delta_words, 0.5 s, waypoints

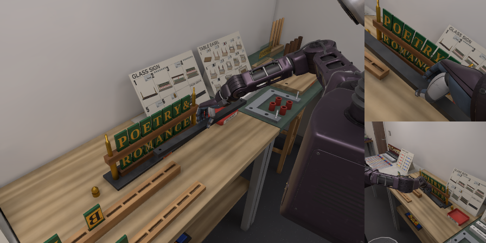R 76 565 785, -14 98 -17, -79 0 62, 23, tips 15 19 104, 17 55 105, 2 53 105, -11 51 102, -23 50 92. Base. Camera 729, -1 58 82, 100 1 0

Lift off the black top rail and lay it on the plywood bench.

R right 72 down 93 away 117 tipnear 1 tipleft 1 close 15t503549469i499470485m503485492r502493498l500499500 B500500500
